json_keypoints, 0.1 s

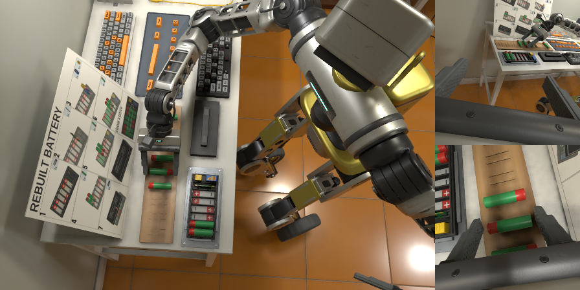R 475 -83 33, 27 59 -76, 91 -42 0, 75. L 224 407 238, 63 -72 -29, -74 -67 4, 110. Base. Camera 499 264 1059, -18 -32 -93, -92 40 4
{"right": {"points": [442.4, -153.2, 124.1, 432.1, -63.0, 32.5, 518.1, -102.8, 32.6]}, "left": {"points": [148.2, 493.4, 272.7, 176.2, 363.6, 241.2, 272.4, 450.8, 235.7]}, "base": [0.0, 0.0, 0.000]}

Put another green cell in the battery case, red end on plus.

{"right": {"points": [442.3, -152.9, 124.3, 439.2, -66.1, 32.7, 510.7, -99.3, 32.7]}, "base": [-0.3, 0.0, 0.000]}
